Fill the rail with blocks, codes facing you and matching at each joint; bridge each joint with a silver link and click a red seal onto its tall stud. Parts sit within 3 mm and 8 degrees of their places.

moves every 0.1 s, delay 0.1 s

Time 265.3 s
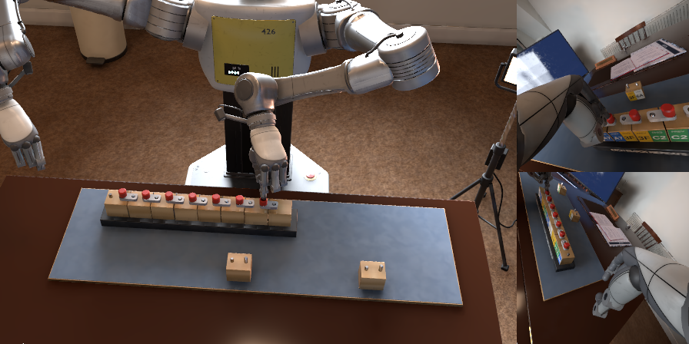C546 R379731481500600500559500419016t516528623i517574624m506547580r489543571e351678586 L505748473500595470466528590000t522453587i519448634m507453580r489457572e577673499

L501521500
hold
hold
hold
L502507499i500502499
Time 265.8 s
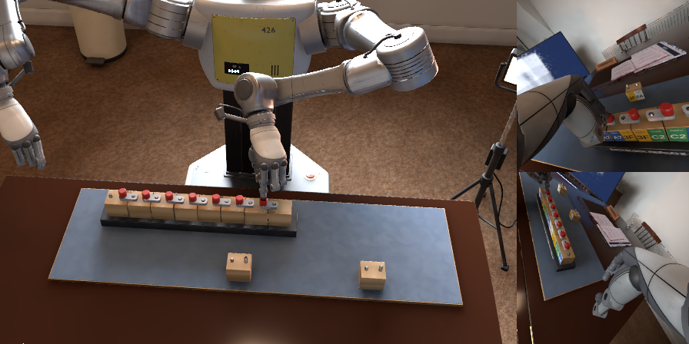C546 R379731481500600500559500419016t516528623i517574624m506547580r489543571e352677586 L505749474500595468465530589000t522453587i518447635m507453580r489457572e577675498

L494495499504502499500i500503499e497491503
L456490501502514500500e474490499
L419488506501526500500e454496494
L425491508500524500500i500499500e459501494
L450496506500517501500e474504496
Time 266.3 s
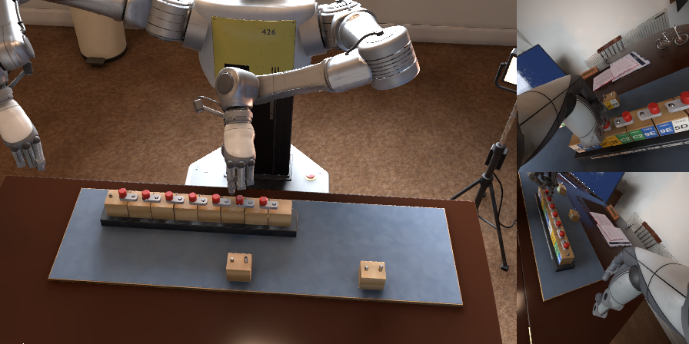C546 R379731480500600500559500419016t516528623i517574624m506547580r489543571e351678586 L483746474495596472488527595000t522453587i519450634m507453580r489457572e567672498

L467498503499513502500e483506497
L470499502500511502500i500500501e484505498
L468499502500511501500i500502500
L466498503500511501500i500501500
L467498503499511501500
